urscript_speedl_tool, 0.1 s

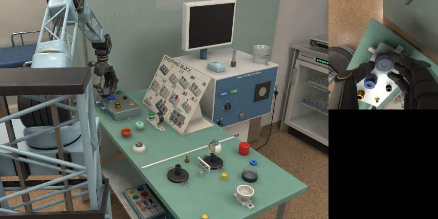R -327 706 1653, 0 100 0, 50 0 87, 48, tips 0 -34 175, 30 26 176, 0 38 178, -30 24 176. Base. Camera 790, 0 45 89, 100 0 0

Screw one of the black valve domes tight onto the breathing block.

speedl(in_tool([0.005, -0.005, 0.001, 0.01, -0.01, 1.68]), a=5)
rq_move(200)
set_thumb([0.000, 0.000, 0.000])
set_index([0.000, 0.000, 0.000])
set_middle([0.000, 0.000, 0.000])
set_ring([0.000, 0.000, 0.000])
set_base([0.000, 0.000, 0.00])
